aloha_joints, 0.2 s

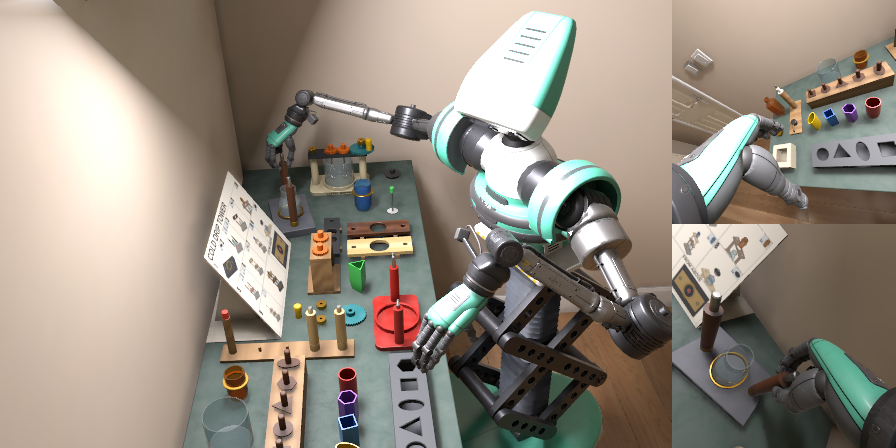R joints 0 71 35 60 83 -74 -40, 397 -718 161, -1 0 -100, 100 -1 -1, 18, tips 15 30 124, 23 63 125, 7 64 125, -10 40 63, -21 39 57. L joints 36 68 4 117 68 -94 24, 471 371 309, 0 0 -100, -100 0 0, 96, tips 15 12 123, 21 -106 124, 4 -106 125, -12 -107 122, -28 -104 102. Torso joints 229. Base. Camera 991 1209 1226, -31 -78 -54, -91 41 -8
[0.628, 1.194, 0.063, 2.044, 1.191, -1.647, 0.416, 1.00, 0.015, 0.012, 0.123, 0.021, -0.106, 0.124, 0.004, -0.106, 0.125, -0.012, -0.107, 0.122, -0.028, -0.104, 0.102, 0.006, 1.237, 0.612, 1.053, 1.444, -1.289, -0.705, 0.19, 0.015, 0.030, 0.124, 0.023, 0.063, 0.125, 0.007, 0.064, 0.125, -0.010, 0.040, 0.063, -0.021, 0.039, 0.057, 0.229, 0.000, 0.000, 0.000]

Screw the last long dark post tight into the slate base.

[0.631, 1.193, 0.060, 2.043, 1.190, -1.647, 0.416, 1.00, 0.015, 0.012, 0.123, 0.021, -0.106, 0.124, 0.004, -0.106, 0.125, -0.012, -0.107, 0.122, -0.028, -0.104, 0.102, -0.166, 1.147, 0.766, 1.308, 1.129, -1.206, -0.135, 0.03, 0.016, 0.043, 0.120, 0.023, 0.059, 0.123, 0.006, 0.056, 0.122, -0.010, 0.040, 0.060, -0.020, 0.040, 0.054, 0.229, 0.000, 0.000, 0.000]
